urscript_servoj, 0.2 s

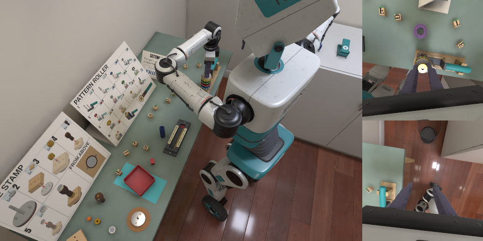R joints 119 85 -110 128 -83 95 -70, 325 -360 968, 0 0 -100, -92 -39 0, 62. L joints 90 0 -87 89 -90 93 130, 386 -78 939, 0 0 -100, 66 -76 0, 27. Torso joints 355. Base. Camera -157 666 1859, 39 -39 -83, -71 -70 0
servoj([2.0811, 1.4860, -1.9237, 2.2362, -1.4433, 1.6664, -1.2188]) # right
rq_move(132) # right
servoj([1.5783, 0.0008, -1.5214, 1.5504, -1.5634, 1.6178, 2.2648]) # left
rq_move(202) # left
set_torso([0.355])
set_base([0.000, 0.000, 0.0000])

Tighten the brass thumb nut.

servoj([1.5784, 0.0000, -1.5215, 1.5486, -1.5623, 1.6185, 1.7807]) # left
rq_move(255) # left
set_base([0.000, 0.000, -0.0001])
